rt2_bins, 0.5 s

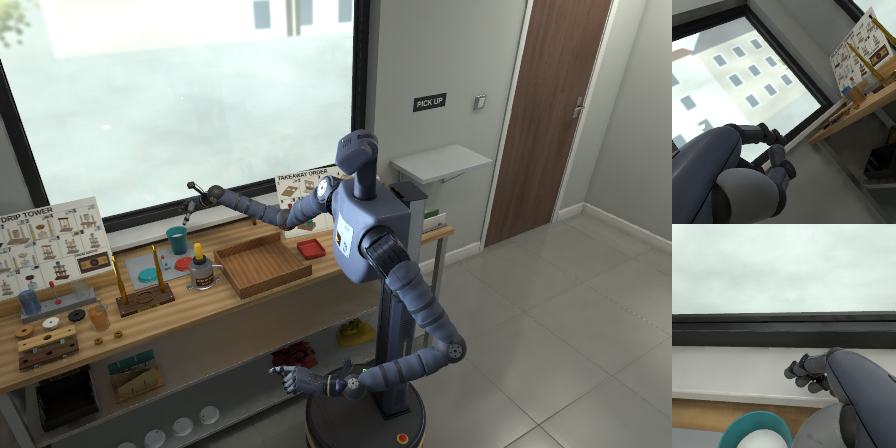R 604 -667 1000, 67 0 -74, 1 -100 0, 96, tips 15 -12 123, 21 106 124, 4 106 125, -13 107 122, -28 104 102. L 417 264 862, 67 -33 -66, -56 36 -75, 0, tips 33 -78 94, 28 -110 121, 6 -40 64, -10 -37 59, -22 -38 54. Base. Camera 636 1245 2041, -31 -80 -51, -93 36 1

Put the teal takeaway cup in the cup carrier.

0 143 131 111 128 129 127 0 128 128 128 128 128 128 128 128 128 128 128 128 128 128 128 128 128 128 128 128 128 255 128 128 128 128 128 128 128 128 128 128 128 128 128 128 128 128 128 128
